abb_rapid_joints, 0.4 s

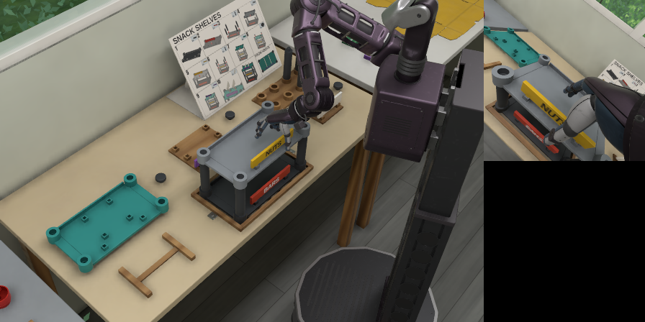R joints 120 -2 -113 130 -113 80 -28, 364 87 220, 7 16 -98, 98 -21 4, 81, tips 13 -8 104, 20 87 105, 5 87 105, -8 34 55, -18 33 50. Torso joints 686. Base. Camera 29 1295 1405, 23 -66 -71, -94 -34 1
MoveAbsJ [119.8,-1.6,-113.3,130.4,-113.1,79.9,-28.4], vmax, fine, tool0;
g_MoveTo 80.6;
Set_thumb [13.0,-7.7,103.6];
Set_index [19.7,87.0,105.0];
Set_middle [5.2,87.5,105.2];
Set_ring [-8.2,34.2,55.3];
Set_little [-18.1,32.7,50.5];
Set_torso [685.7];
Set_base [0.0,0.0,0.0];

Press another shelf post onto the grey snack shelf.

MoveAbsJ [125.3,-0.3,-114.7,132.0,-112.4,73.7,-31.1], vmax, fine, tool0;
g_MoveTo 43.8;
Set_thumb [13.0,12.2,104.9];
Set_index [19.6,67.6,105.7];
Set_middle [5.2,66.9,105.3];
Set_ring [-8.2,34.2,55.2];
Set_little [-17.9,32.7,50.5];
